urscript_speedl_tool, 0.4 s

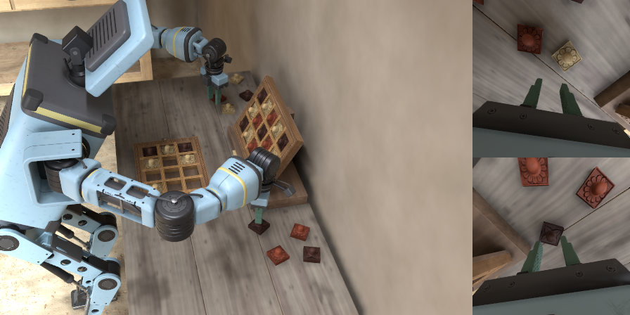R 104 1179 1094, 0 100 0, -18 0 -98, 36. L -51 1170 1682, 0 100 0, 64 0 -77, 36. Base. Camera 1238, 2 66 75, 100 -3 0

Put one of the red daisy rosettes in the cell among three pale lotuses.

speedl(in_tool([0.000, 0.000, 0.000, 0.00, 0.00, 0.00]), a=5) # right
rq_move(171) # right
speedl(in_tool([0.149, -0.129, 0.020, 0.01, -0.01, -0.11]), a=5) # left
rq_move(171) # left
set_base([0.000, 0.000, 0.000])
